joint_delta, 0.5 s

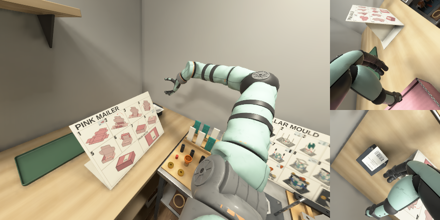R joints 34 122 -41 81 -55 52 -39, 483 -637 304, 98 -2 -19, -19 1 -98, 66, tips 13 2 105, 17 81 106, 4 78 105. L joints 73 89 -62 125 122 -53 -15, 427 196 167, 15 -1 -99, -25 97 -4, 49, tips 13 -8 104, 17 -70 105, 3 -70 105. Torso joints 240. Base. Head -54 27. Camera 115 -75 537, 46 -72 -53, -80 -59 10

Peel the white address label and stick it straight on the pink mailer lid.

R419427461523432371638485t500507500i500491499m500491500 L500500500500500500500499t500500500i500500500m500500500 B500500500
